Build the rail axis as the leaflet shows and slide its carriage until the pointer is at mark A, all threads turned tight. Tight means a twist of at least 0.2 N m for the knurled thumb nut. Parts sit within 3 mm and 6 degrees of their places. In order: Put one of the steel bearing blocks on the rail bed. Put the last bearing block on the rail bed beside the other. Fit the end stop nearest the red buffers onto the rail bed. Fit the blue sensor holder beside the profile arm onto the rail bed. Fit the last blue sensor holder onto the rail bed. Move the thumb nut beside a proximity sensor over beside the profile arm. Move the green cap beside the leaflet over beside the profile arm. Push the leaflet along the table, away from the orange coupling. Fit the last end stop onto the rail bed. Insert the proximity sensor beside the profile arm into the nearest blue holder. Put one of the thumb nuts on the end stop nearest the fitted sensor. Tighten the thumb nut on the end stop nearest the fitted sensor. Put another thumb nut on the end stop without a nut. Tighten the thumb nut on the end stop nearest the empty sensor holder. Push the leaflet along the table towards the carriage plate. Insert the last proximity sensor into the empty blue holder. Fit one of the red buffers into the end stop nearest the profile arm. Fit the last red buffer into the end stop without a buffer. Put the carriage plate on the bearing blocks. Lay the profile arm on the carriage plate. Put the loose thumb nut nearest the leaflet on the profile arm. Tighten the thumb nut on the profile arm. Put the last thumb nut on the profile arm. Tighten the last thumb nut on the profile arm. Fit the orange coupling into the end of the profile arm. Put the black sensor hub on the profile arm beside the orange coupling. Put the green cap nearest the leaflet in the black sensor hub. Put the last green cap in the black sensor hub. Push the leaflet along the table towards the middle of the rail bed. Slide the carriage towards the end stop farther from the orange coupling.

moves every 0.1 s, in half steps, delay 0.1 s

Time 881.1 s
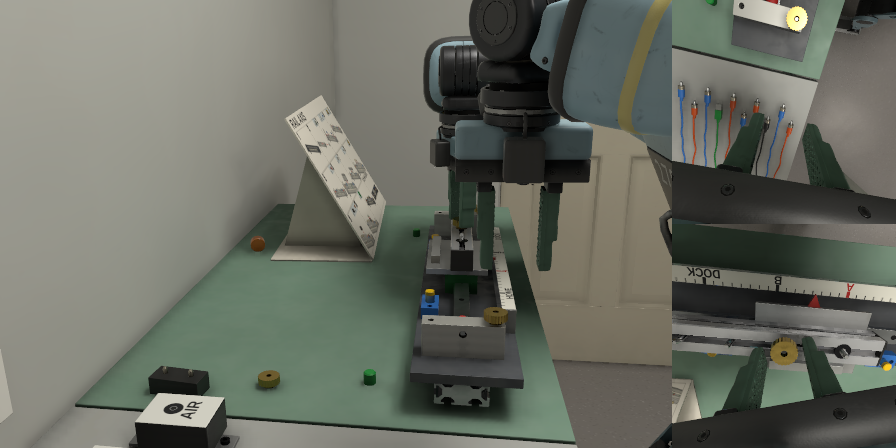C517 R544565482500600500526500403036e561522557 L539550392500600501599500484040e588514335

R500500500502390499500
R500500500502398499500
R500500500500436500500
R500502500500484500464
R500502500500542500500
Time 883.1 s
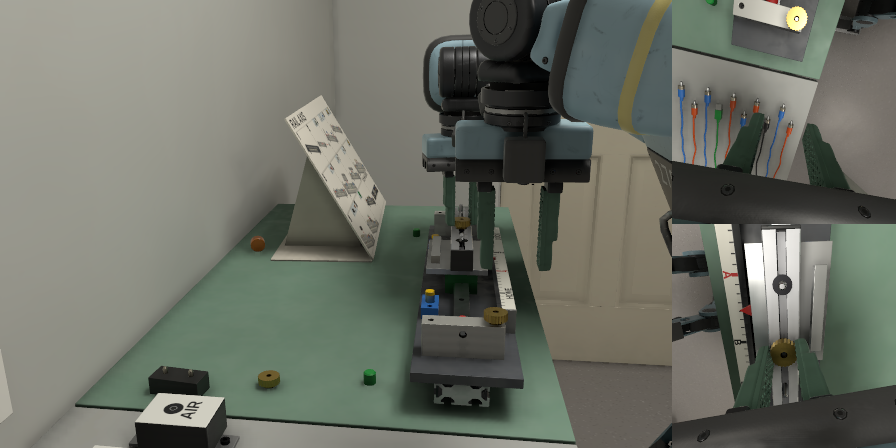C517 R544565482500600500400500506023e562519557 L539550392500600501599500484040e588514335

R498498501501610502500
R498498501501610502500e501488502
R498498501501610502500
R498498501501610502500
R498498501501610502500
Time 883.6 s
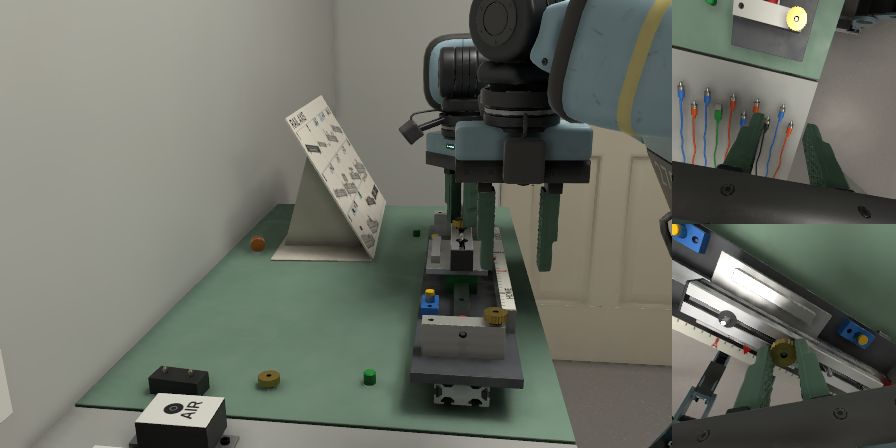C517 R544565482500600500454500589023e562518557 L539550392500600501599500484040e588515335

R498498501501610502500
R498498501500612500500e502484499
R498498501500612500500
R498498501501610502500
R498498501501610502500
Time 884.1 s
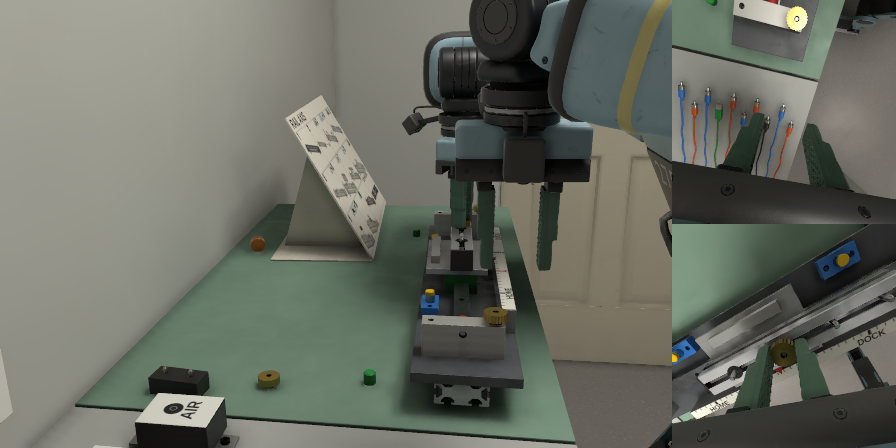C517 R544565482500600499553500585023e562515557 L539550392500600501599500484040e588514335

R498498501500610500500
R498498501500602500500
R498498501500564500500
R498498501501524502500
hold
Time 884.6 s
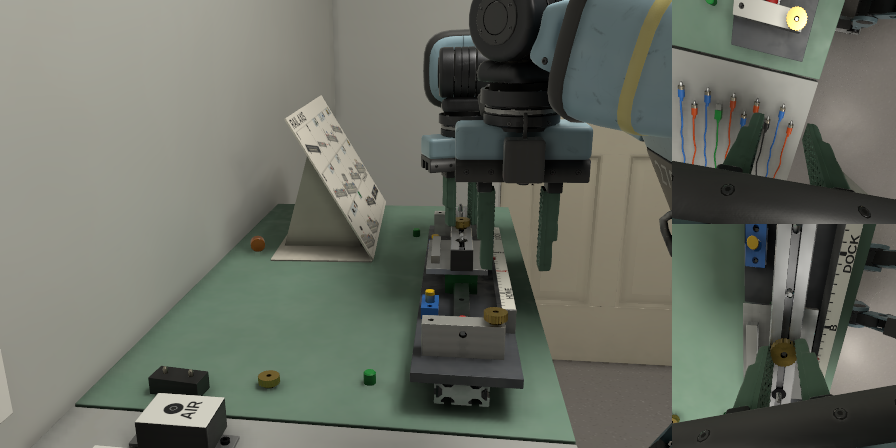C517 R544565482500600500599500514023e562513557 L539550392500600501599500484040e588515335

hold
R498498501500456500513
R498498501500412500500
R500500500500394500500
R502500499501392502500
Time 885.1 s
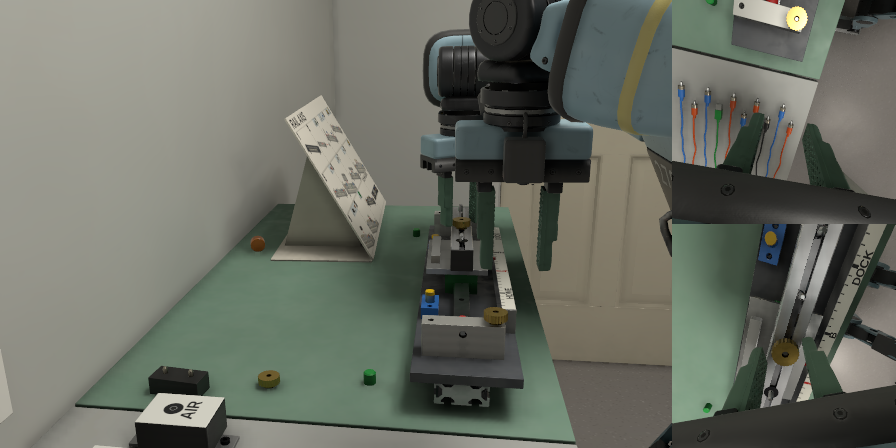C517 R544565482500600500591500542036e562514557 L539550392500600501599500484040e588514335

R502500499501394502500
R500500500500394500500
R500500500500394500500
R500500500500394500500e500500500
R500500500500394500500
